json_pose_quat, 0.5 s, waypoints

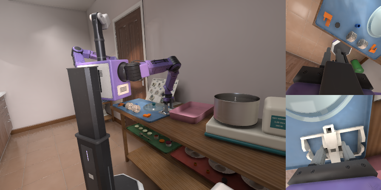R 543 -260 22, 0 0 -100, 93 -36 0, 50. L 451 275 295, 1 0 -100, -1 -100 0, 20. Base. Camera -638 -767 463, 81 54 -22, 54 -84 -7
{"right": {"position": [0.543, -0.260, 0.022], "rotation": [0.000, -0.825, -0.566, 0.001], "gripper": 0.050}, "left": {"position": [0.451, 0.275, 0.295], "rotation": [0.000, -1.000, 0.007, -0.003], "gripper": 0.020}, "base": [0.000, 0.000, 0.000]}

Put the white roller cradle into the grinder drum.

{"right": {"position": [0.543, -0.261, 0.059], "gripper": 0.041}}
